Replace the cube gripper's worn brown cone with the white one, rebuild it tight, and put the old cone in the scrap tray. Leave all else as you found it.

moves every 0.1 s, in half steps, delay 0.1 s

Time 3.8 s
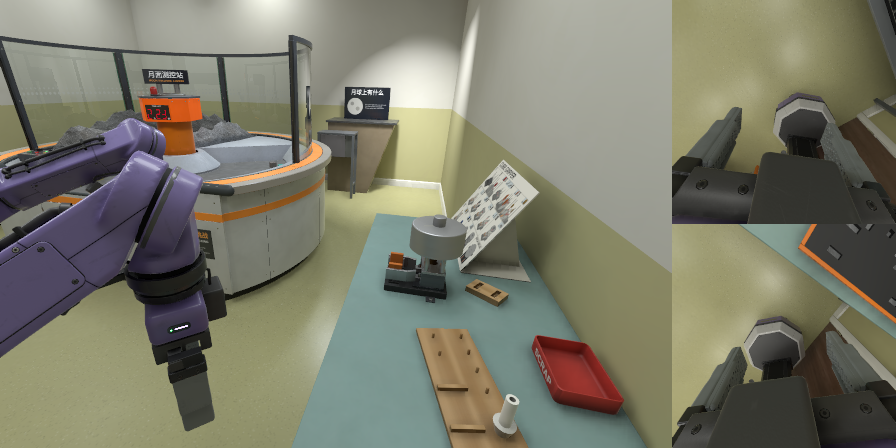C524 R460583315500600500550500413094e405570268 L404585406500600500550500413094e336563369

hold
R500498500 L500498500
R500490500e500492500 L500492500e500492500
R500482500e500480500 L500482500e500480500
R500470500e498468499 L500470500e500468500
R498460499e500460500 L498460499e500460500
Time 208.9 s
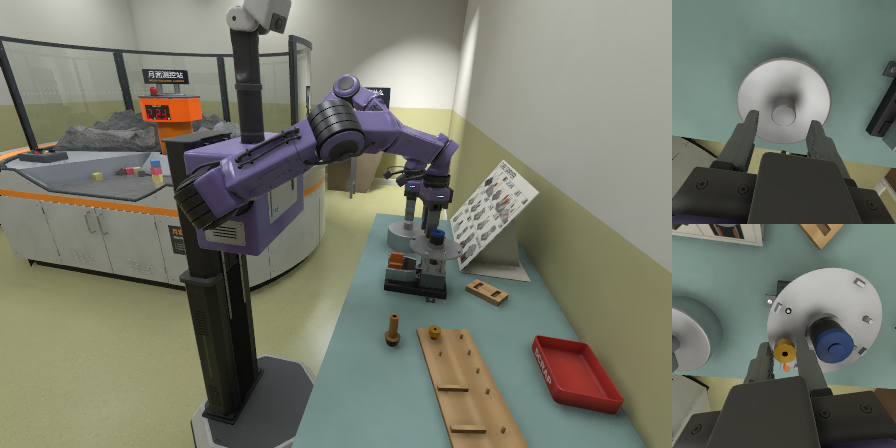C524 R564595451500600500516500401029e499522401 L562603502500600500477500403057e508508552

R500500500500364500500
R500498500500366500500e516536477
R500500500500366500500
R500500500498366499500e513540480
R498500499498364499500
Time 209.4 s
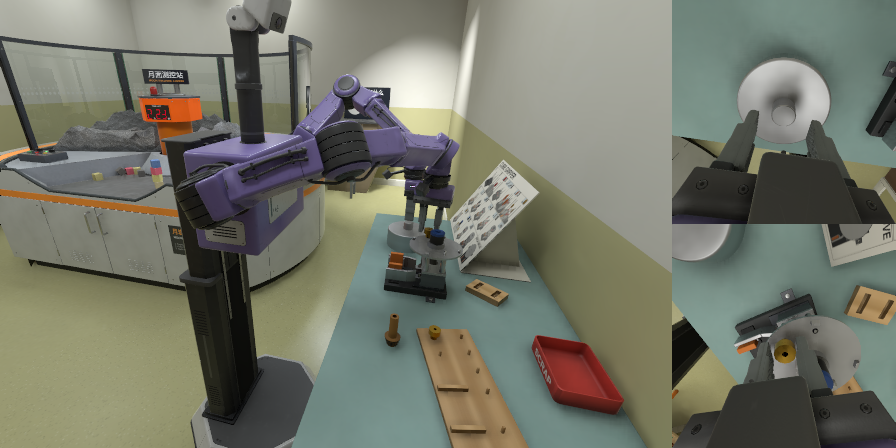C524 R564594451500600500594500467029e502530394 L562603502500600500477500403057e508508552

R498500499498364499500
R500500500500364500500e511538488
R500500500500364500500
R500500500500364500500e511546491
R500500500500364500500
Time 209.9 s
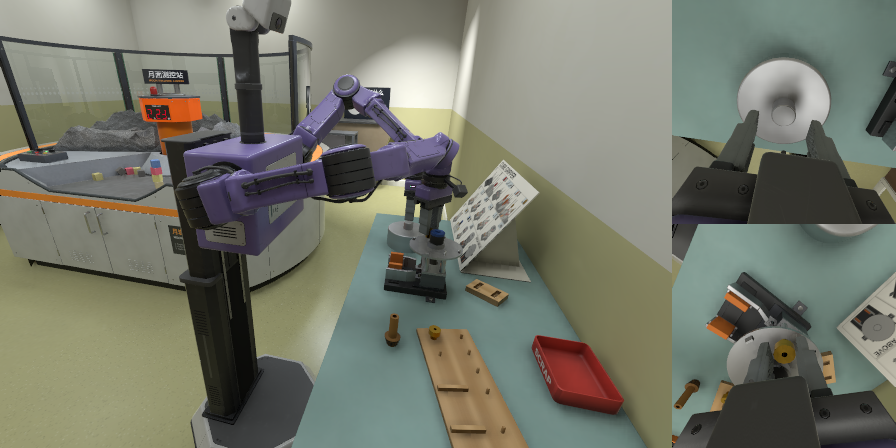C524 R564594451500600500574500567029e505538391 L562603502500600500477500403057e508508552

R500500500500366500500
R500500500498366499500e505540496
R500500500498390499500
R500500500500434500500
R500500500500476500471
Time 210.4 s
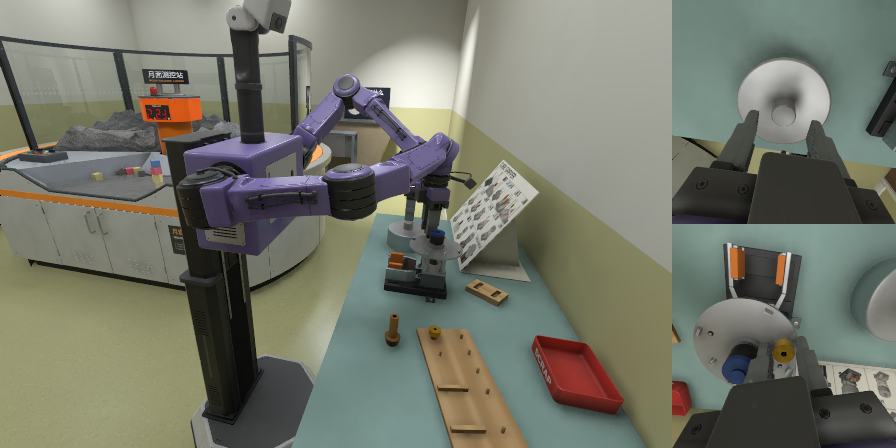C524 R564594451500600500485500599029e506547390 L562603502500600500477500403057e508508552

R498500499500496500500
hold
hold
R497500501500526500500
R497500501500572500500e497482501
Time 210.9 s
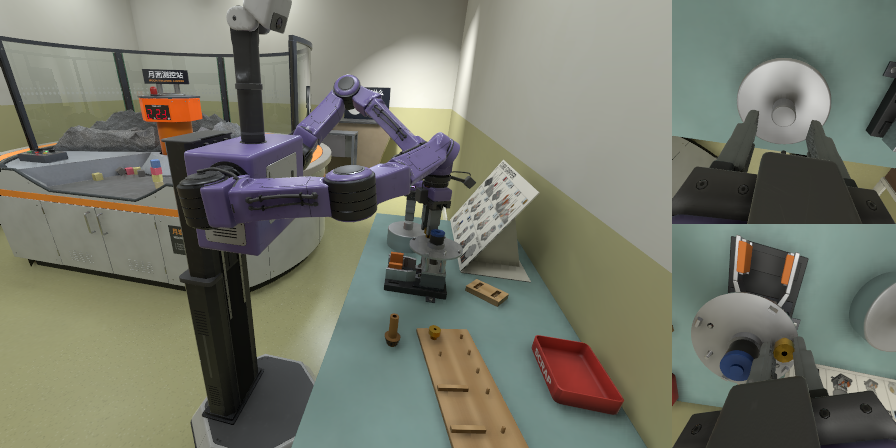C524 R564594451500600500481500598024e507548390 L562603502500600500477500403057e508508552

R497500501500614500500
R499500502500634500500e496464507
R499500502500640500500
R499500502500640500500e491462506
R499500502500638500500
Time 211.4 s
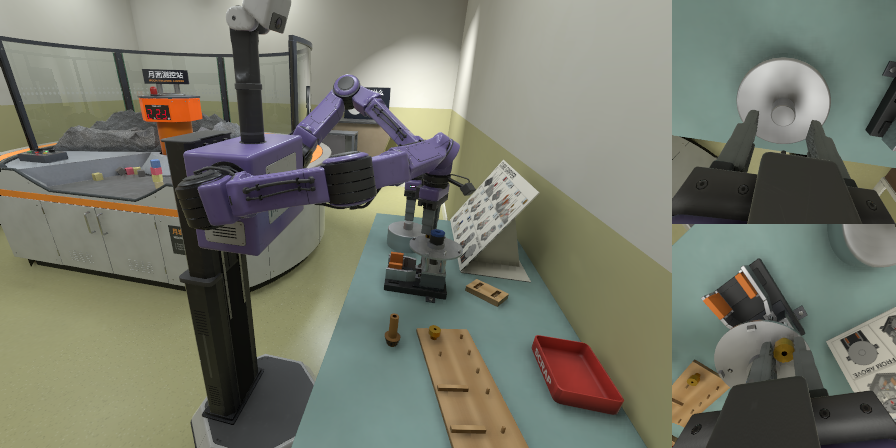C524 R564594451500600500565500576024e505541391 L562603501500600500477500403057e508508552

R499500502500638500500e488464507
R499500502500638500500
R499500502500638500500
R499500502500638500500e487462515
R499500502500638500500
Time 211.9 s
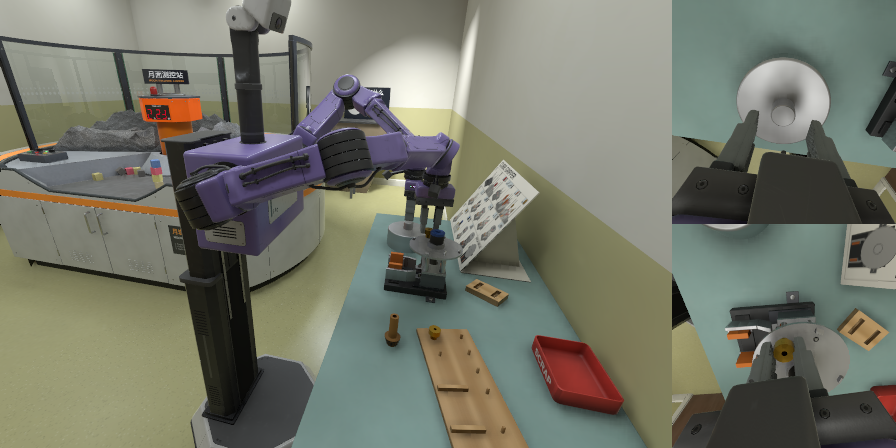C524 R564594451500600500597500477024e503532394 L562603501500600500477500403057e508508552

R499500502500638500500
R499500502500638500500e484466523
R499500502500638500500
R499500502500638500500e485470526
R499500502500638500500
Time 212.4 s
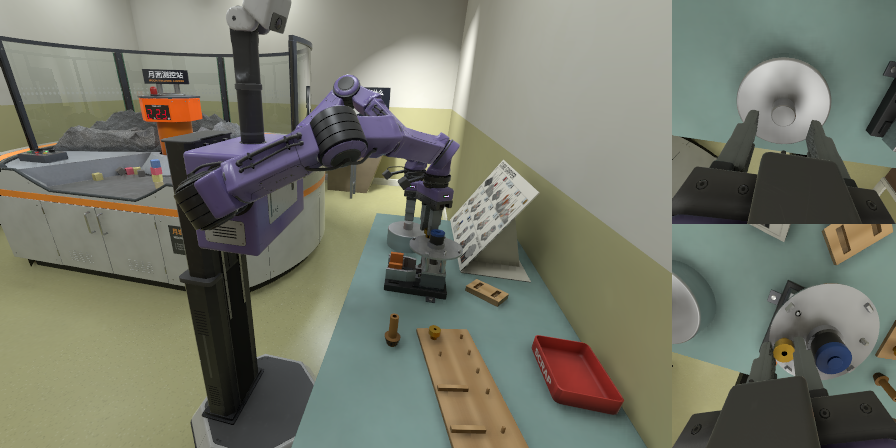C524 R564594451500600500525500403024e500524399 L562603502500600500477500403057e508508552

R499500502500638500500
R499500502500638500500e483474532
R499500502500638500500
R499500502500638500500
R499500502498638499500e482480538
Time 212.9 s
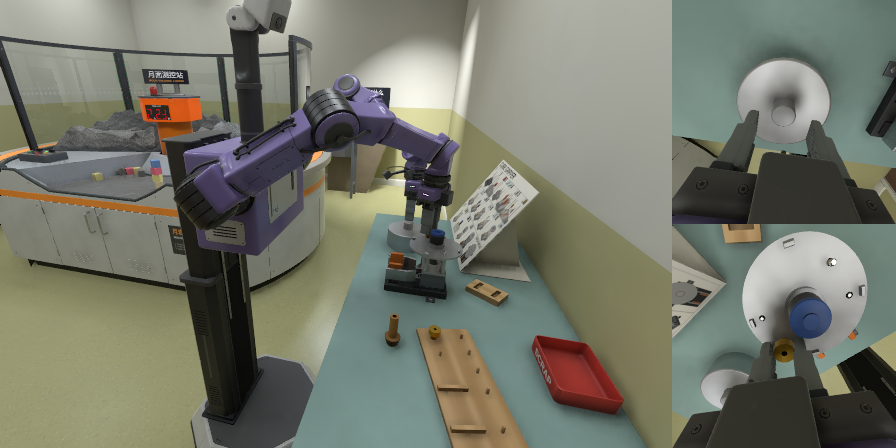C524 R564594451500600500426500433024e496518406 L562603502500600500477500403057e508508552

R499500502498638499500
R499500502500638500500e488490525
R499500502500612500500
R499500502500566500500
hold
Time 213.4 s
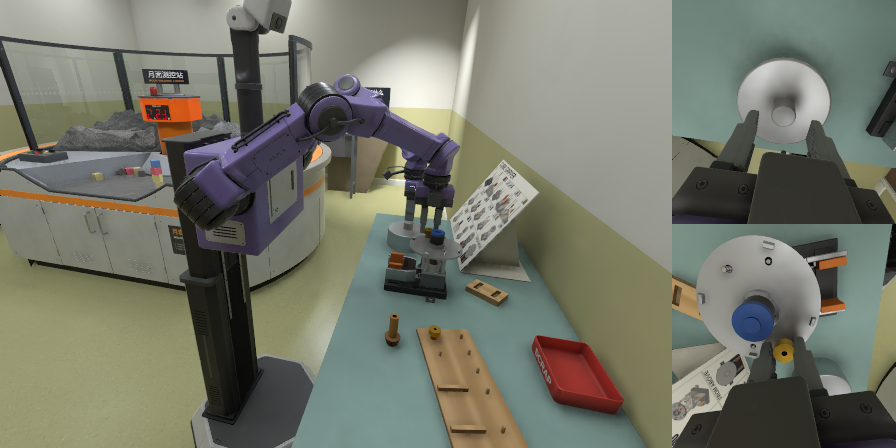C524 R564595451500600500404500527024e493514413 L562603502500600500477500403057e508508552

hold
hold
R497500501500500500515
R497500501500500500505
R500498500500492500500
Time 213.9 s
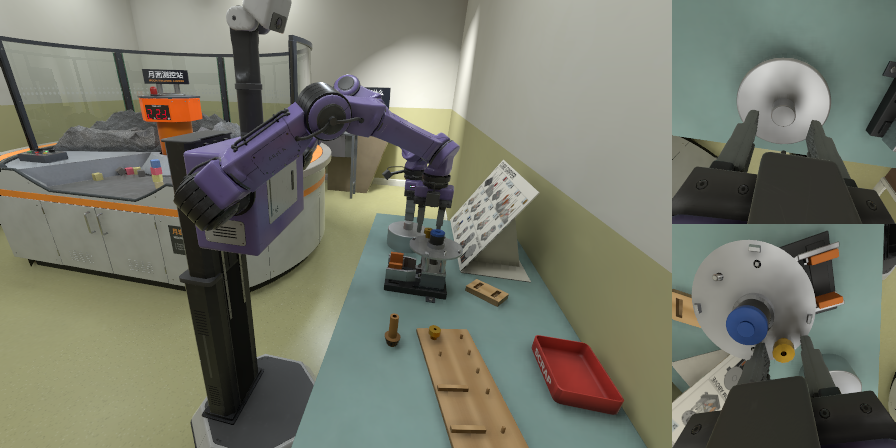C524 R564595451500600500405500533039e493514414 L562603502500600500477500403057e508508552

R501498498500450500500e509506480
R501500498500406500500
R501500498500374500500
R500500500500364500500e518520459
R500500500500362500500
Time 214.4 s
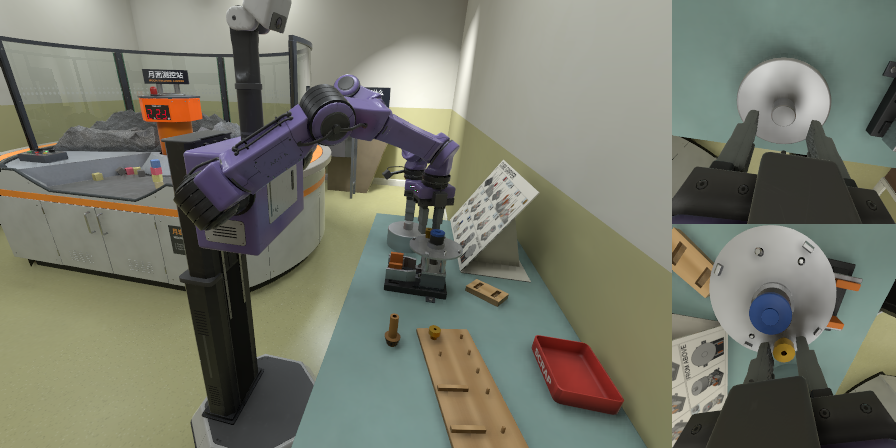C524 R564595451500600500403500475029e495516410 L562603502500600500477500403057e508508552

R500500500500362500500
R500500500500362500500e518528462
R500500500500362500500
R499500497500362500500
R499500497500362500500e516532470
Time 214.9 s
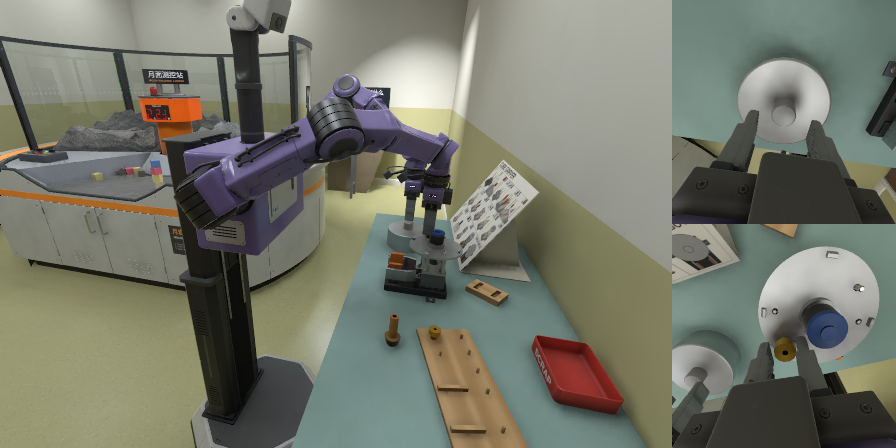C524 R564595451500600500478500403029e499521401 L562603502500600500477500403057e508508552

R500500500500362500500
R499500502500362500500e517538475
R500500500498362499500
R500500500500362500500e515540478
R500500500500362500500
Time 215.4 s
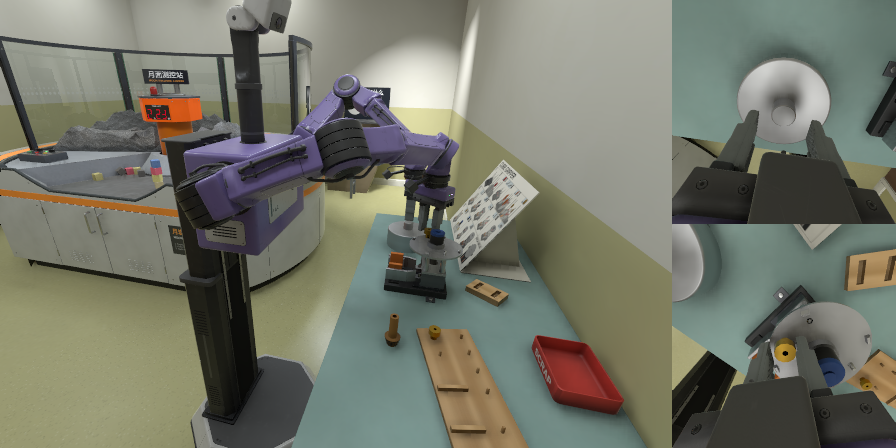C524 R564594451500600500576500435029e502529395 L562603502500600500477500403057e508508552

R500500500500362500500e513542485
R500500500498362499500
R500500500498362499500e511544488
R500500500500362500500
R500500500500362500500
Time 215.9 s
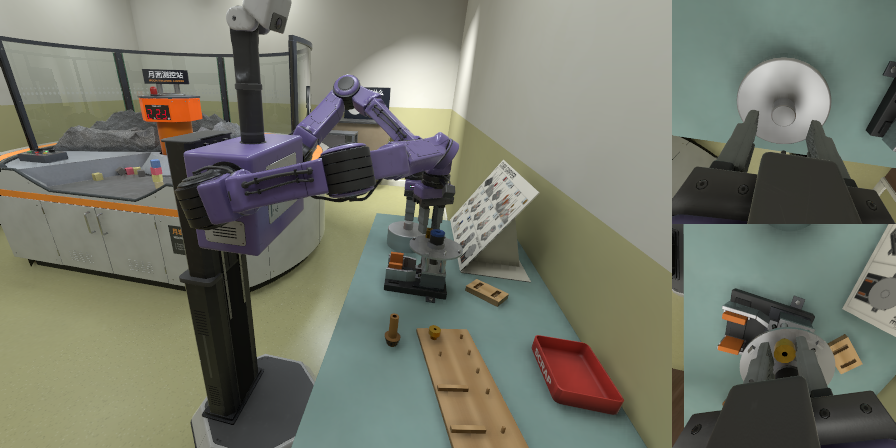C524 R564594451500600500593500538029e505538392 L562603502500600500477500403057e508508552

R501500498500364500500e508538496
R500500500500362500500
R498500499500362500500e507544497
R500500500500370500500
R500500500500410500500
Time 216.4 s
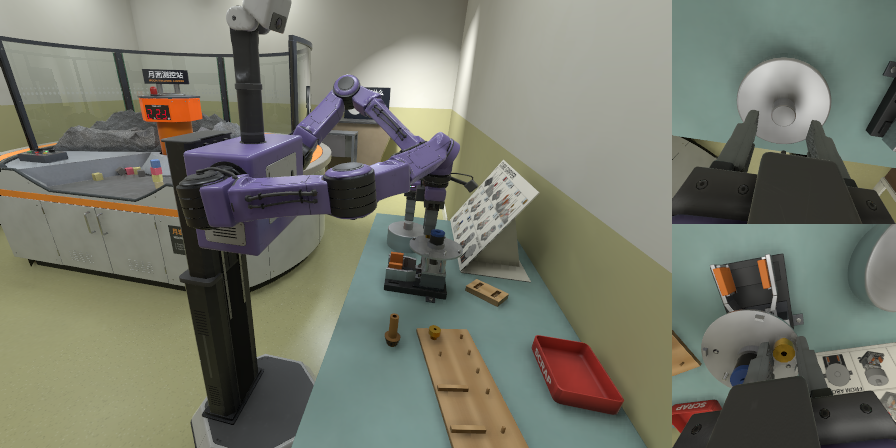C524 R564594451500600500510500600029e506547390 L562603502500600500477500403057e508508552

R500500500498456499471
hold
hold
hold
R497500501500510500500
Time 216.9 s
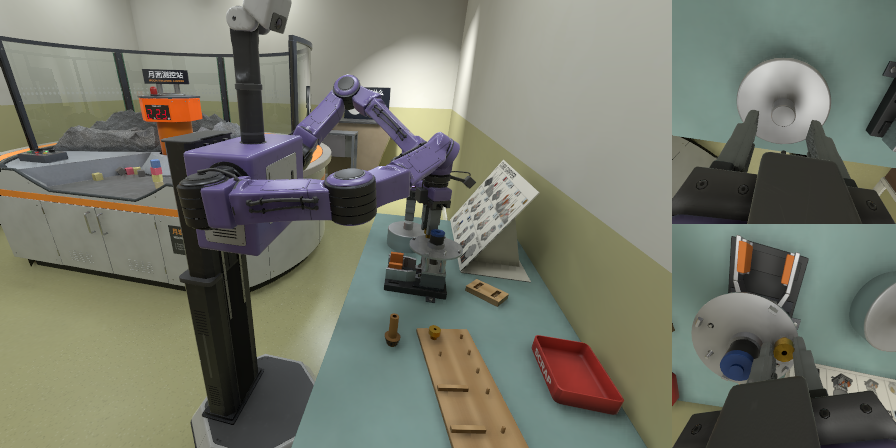C524 R564594451500600500480501598023e507550391 L562603502500600500477500403057e508508552

R497500501500550500500e500492500
R497500501500594500500
R499500502502626501500
R499500502502636501500e493464500
R499500502500640500500
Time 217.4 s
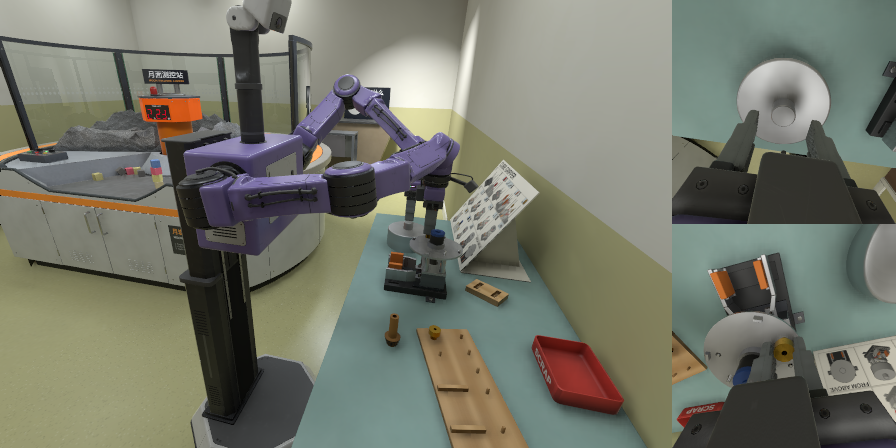C524 R564594451500600500547500588023e506544391 L562603502500600500477500403057e508508552

R499500502500640500500e492464504
R499500502500640500500
R499500502500638500500e490462508
R499500502500638500500
R499500502500638500500e489462512
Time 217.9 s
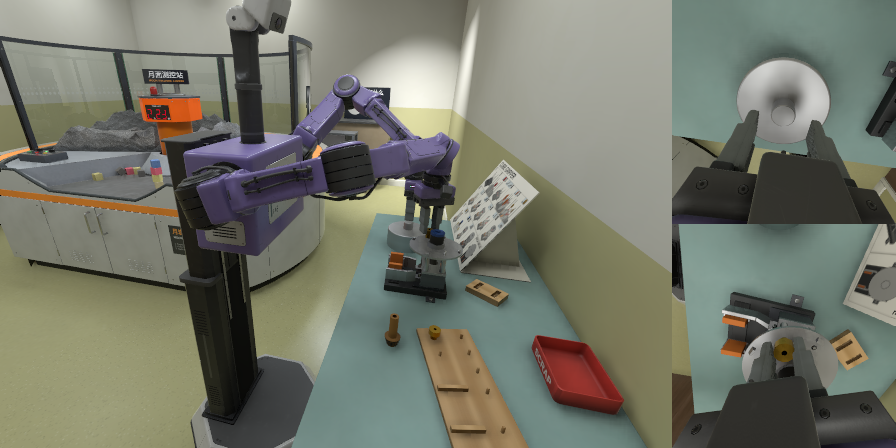C524 R564594451500600500600500509023e504537392 L562603502500600500477500403057e508508552

R499500502500638500500
R499500502500638500500e489464517
R499500502500638500500
R499500502500638500500e485466522
R499500502500638500500
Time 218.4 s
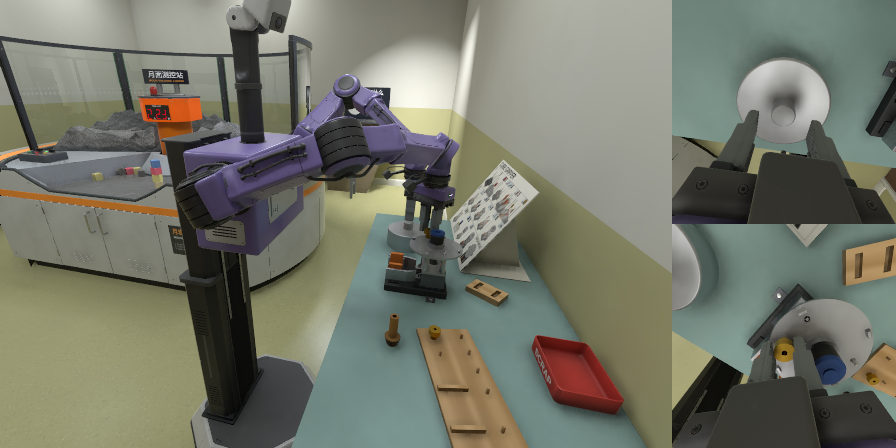C524 R564594451500600500545500410023e501527396 L562603502500600500477500403057e508508552

R499500502500638500500e485468526
R499500502500638500500
R499500502500638500500
R499500502500638500500e483472532
R499500502500638500500
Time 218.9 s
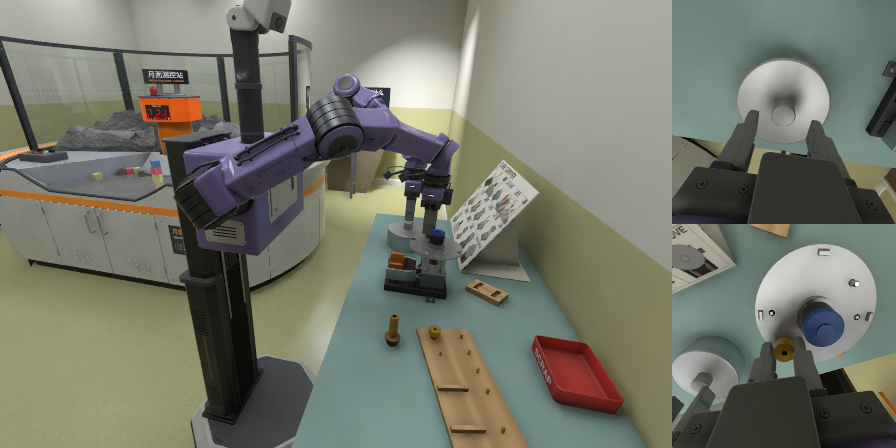C524 R564594451500600500450500413023e498521402 L562603502500600500477500403057e508508552

R499500502500638500500
R499500502500638500500e482480538
R499500502498638499500
R499500502498630499500
R499500502500590500500
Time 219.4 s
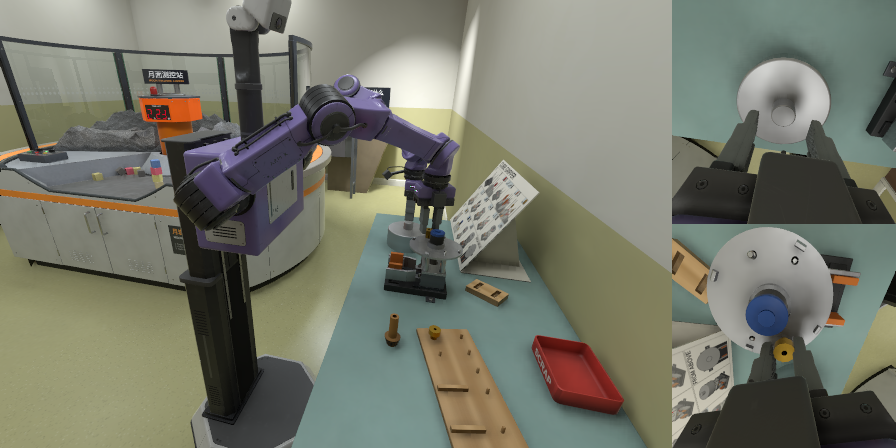C524 R564594451500600500400500504023e494516410 L562603502500600500477500403057e508508552

R499500502500544500500
hold
hold
hold
R499500502500498500515
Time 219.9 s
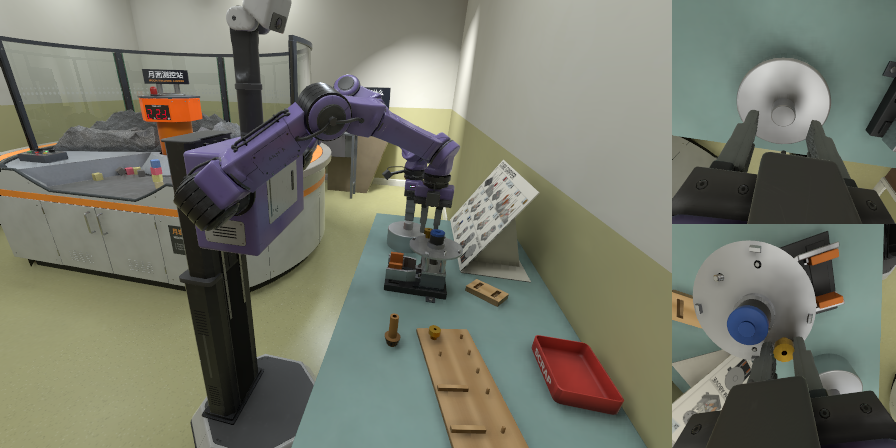C524 R564594451500600500406500533023e493514414 L562603502500600500477500403057e508508552

R499500502500498500505
hold
hold
R499500497500474500500e506502484
R499500497500430500500
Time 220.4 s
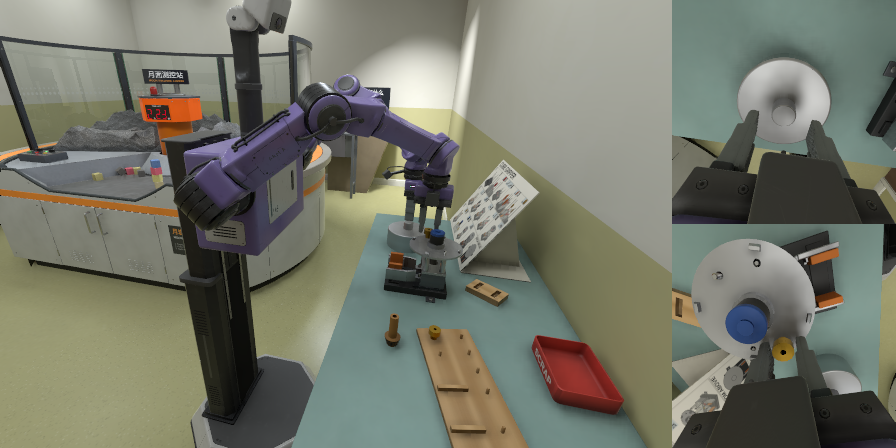C524 R564595451500600500405500531028e493514414 L562603502500600500477500403057e508508552

R499500497500390500500
R500500500500368500500e517518461
R500500500500362500500
R500498500500362500500
R500498500500362500500e518526462
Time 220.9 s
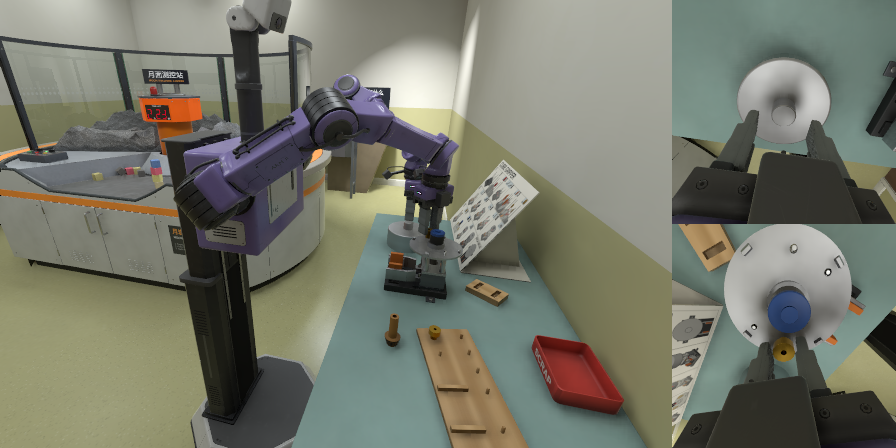C524 R564595451500600500416500446028e496517407 L562603502500600500477500403057e508508552

R500500500500362500500
R500500500500362500500
R501500498500362500500e518534469
R500500500500362500500
R500500500500362500500
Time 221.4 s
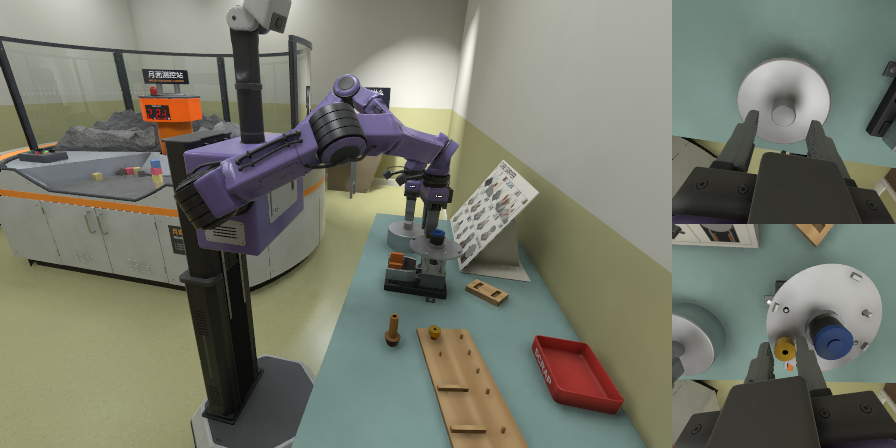C524 R564594451500600500520500402028e500525398 L562603502500600500477500403057e508508552

R500500500500362500500e516536477
R500500500498362499500
R501500498498364499500e513540480
R498500499500362500500
R498500499499362502500e512542486
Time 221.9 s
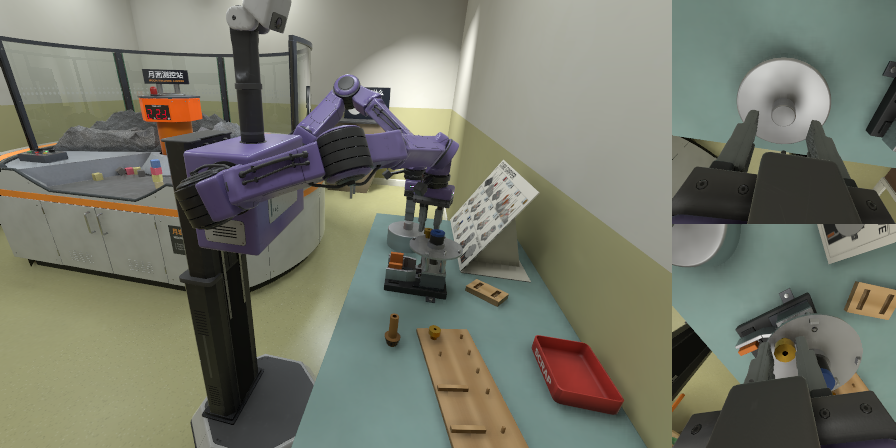C524 R564594451500600500593500462028e503531394 L562603502500600500477500403057e508508552

R500500500500362500500
R500500500498362499500e511542491
R500500500500362500500
R500500500500362500500e509544494
R500500500500362500500
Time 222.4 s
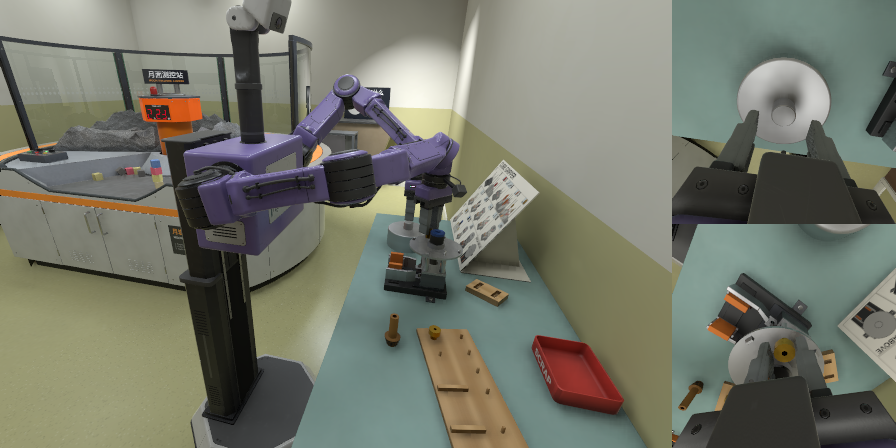C524 R564594451500600500576500565028e505541391 L562603502500600500477500403057e508508552

R500502500500362500500
R500500500500362500500e506540502
R498500499500388500500
R498500499500434500500
R500500500498476499472
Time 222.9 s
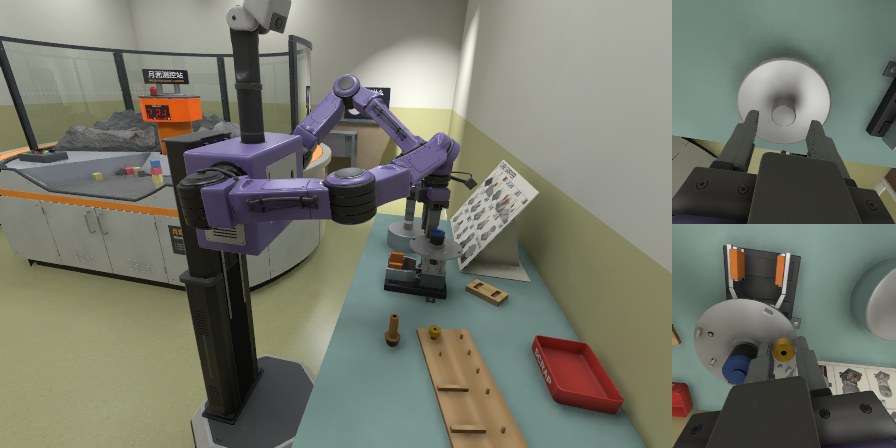C524 R564594451500600500487500599028e507549391 L562603502500600500477500403057e508508552

R500500500
hold
hold
R500500500500526500500
R500500500501572498500e498484496
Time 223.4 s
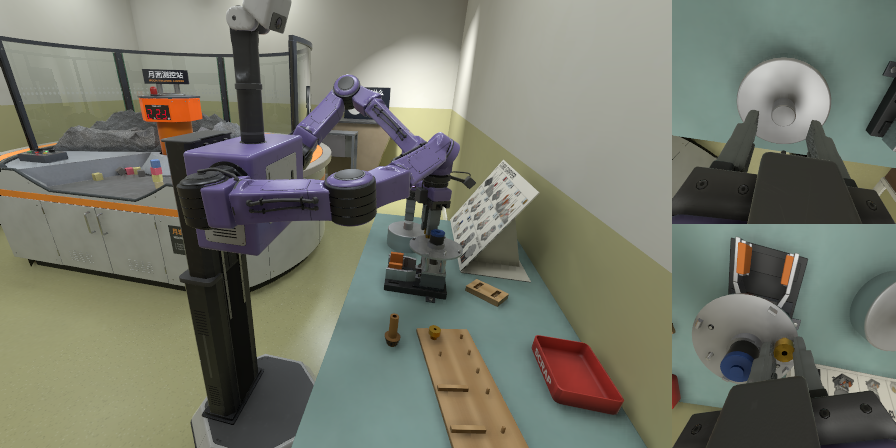C524 R564594451500600499482500598023e507550391 L562603502500600500477500403057e508508552

R500500500501614498500
R500500500500632500500
R500500500500638500500e496460507
R500500500500638500500
R500500500500638500500e493464507
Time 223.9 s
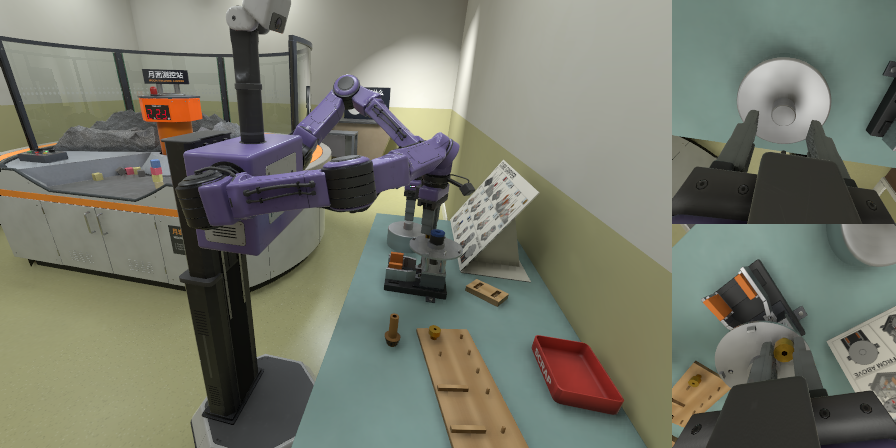C524 R564594451500600500566500575023e506543391 L562603502500600500477500403057e508508552

R500500500500638500500
R500500500500638500500e492464512
R500500500500638500500
R498500499500638500500e489464512
R498500499500638500500
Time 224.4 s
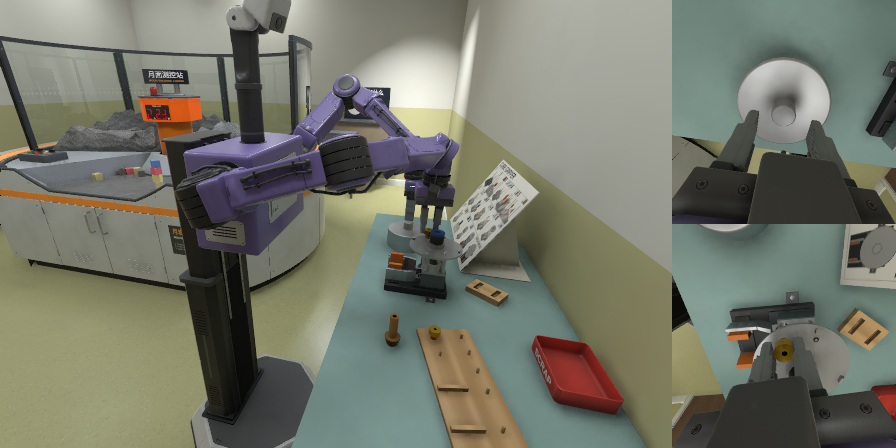C524 R564594451500600500597500476023e504535393 L562603502500600500477500403057e508508552

R498500499500638500500
R497500501500638500500e485464522
R497500501500638500500
R497500501500638500500e486468524
R497500501500638500500
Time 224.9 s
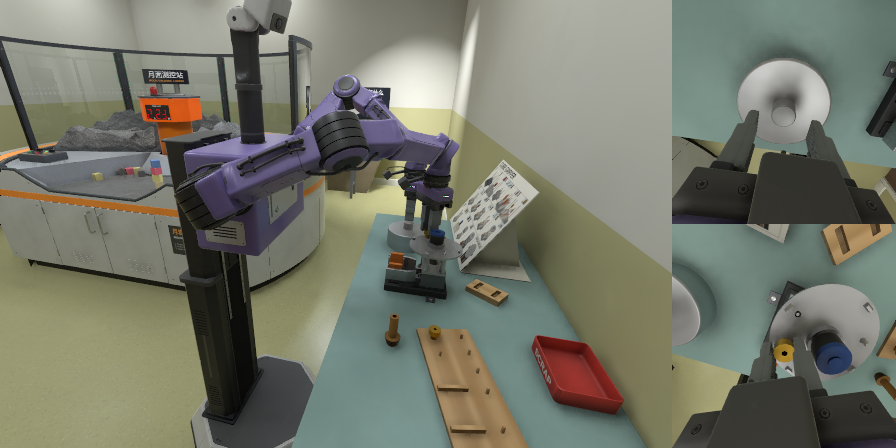C524 R564595451500600500524500403023e501526397 L562603502500600500477500403057e508508552

R497500501500638500500e485470529
R497500501500638500500
R497500501500638500500
R497500501500638500500e483476537
R499500502500638500500
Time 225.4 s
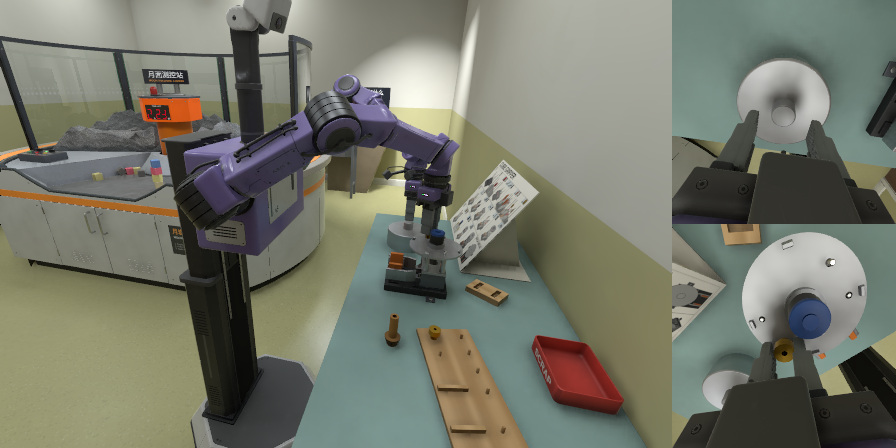C524 R564595451500600500425500434023e497519404 L562603502500600500477500403057e508508552

R499500502500638500500
R499500502500638500500e483482539
R499500502500612500500
R499500502500566500500
hold
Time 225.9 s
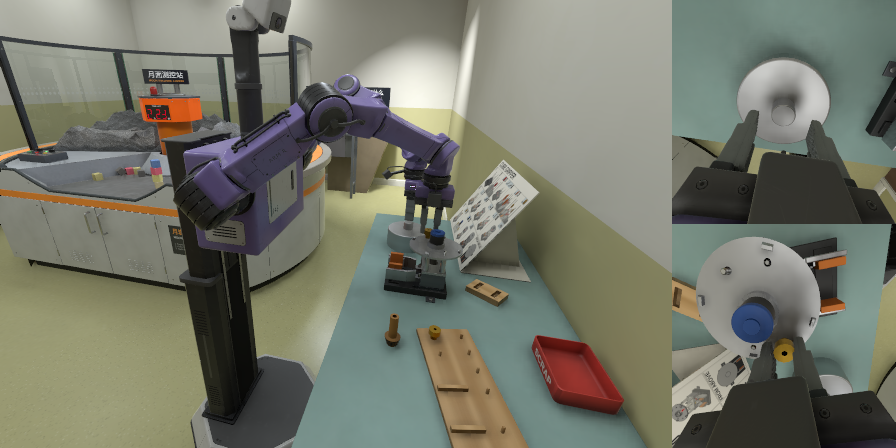C524 R564595451500600500404500528023e493515412 L562603502500600500477500403057e508508552

hold
hold
R499498502500500500514
R499498502500500500506
hold
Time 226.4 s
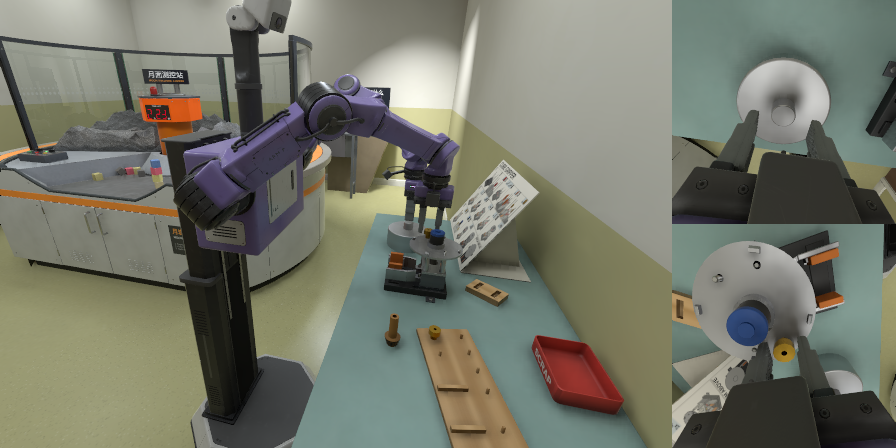C524 R564595451500600500406500534034e493514413 L562603502500600500477500403057e508508552

R500500500
R500500500500492500500
R500500500500452500500
R500500500500406500500
R498500499500374500500e518518462
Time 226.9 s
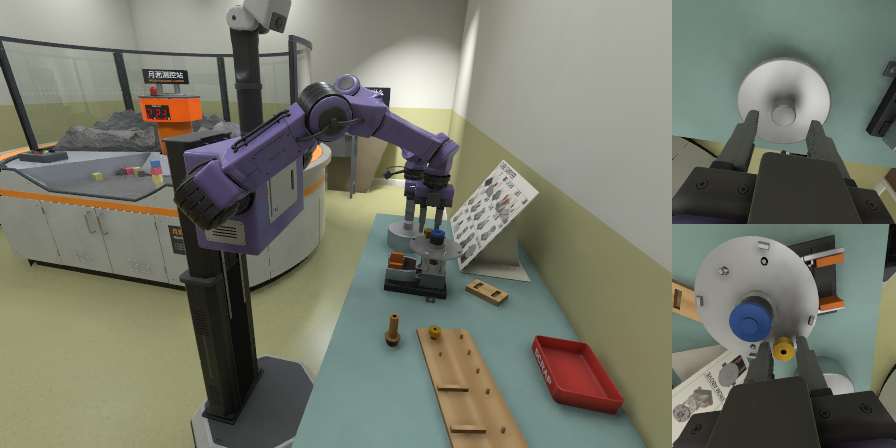C524 R564594451500600500401500517029e493514413 L562603502500600500477500403057e508508552

R499500497500364500500
R501500498500362500500
R500500500500362500500e520526463
R500500500500362500500
R500500500500362500500
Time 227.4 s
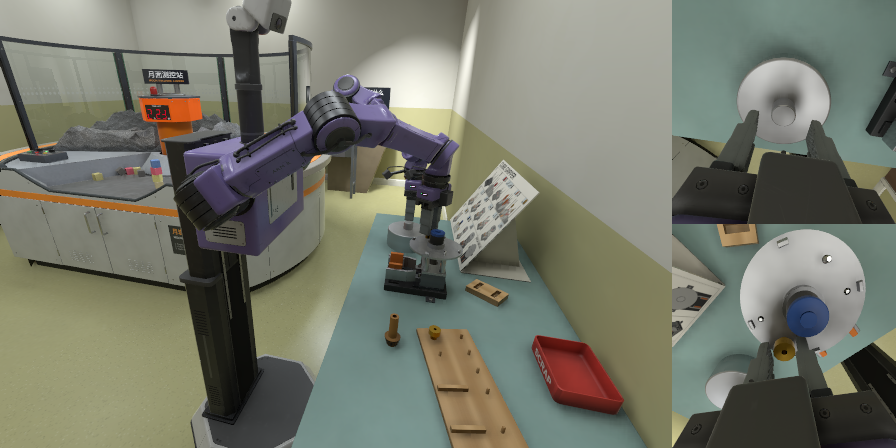C524 R564594451500600500438500422029e497519405 L562603502500600500477500403057e508508552

R500500500500362500500e517532468
R500500500500362500500
R500500500500362500500e517536471
R500500500498362499500
R500500500498362499500e514538476
